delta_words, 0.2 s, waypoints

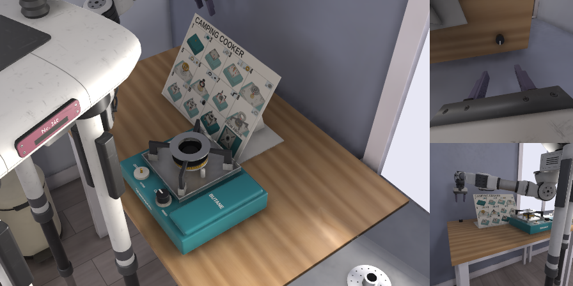R -36 884 1585, 22 96 19, -64 0 77, 56. Base. Camera 1089, 0 70 72, 100 1 0

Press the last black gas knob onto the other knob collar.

R right 12 down 55 away 12 tipaway 1 cw 14 tipright 1 B499500500
